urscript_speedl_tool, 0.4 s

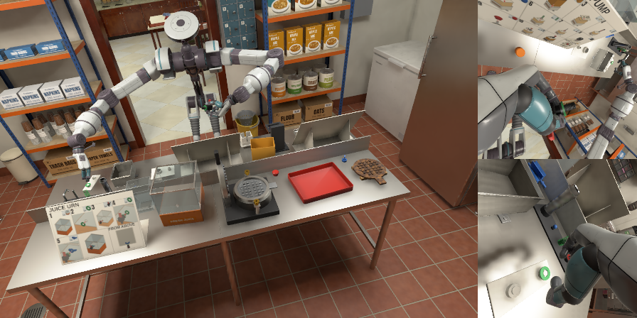R -1128 1118 1390, -29 94 -20, 57 0 -82, 28, tips 24 24 133, 25 92 135, 8 54 93. L -303 849 1682, -92 -9 38, 18 -96 23, 9, tips 22 -37 153, 24 -77 154, 9 -56 79. Base. Camera 1191, -7 61 79, 99 11 0

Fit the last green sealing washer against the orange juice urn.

speedl(in_tool([-0.005, -0.001, 0.011, -0.01, -0.01, 0.00]), a=5) # right
rq_move(195) # right
set_thumb([0.000, 0.000, 0.000]) # right
set_index([0.000, 0.000, 0.000]) # right
set_middle([0.000, 0.000, 0.000]) # right
speedl(in_tool([0.000, 0.000, 0.000, 0.00, 0.00, 0.00]), a=5) # left
rq_move(255) # left
set_thumb([0.000, 0.000, 0.000]) # left
set_index([0.000, 0.000, 0.000]) # left
set_middle([0.000, 0.000, 0.000]) # left
set_base([0.000, 0.000, 0.000])
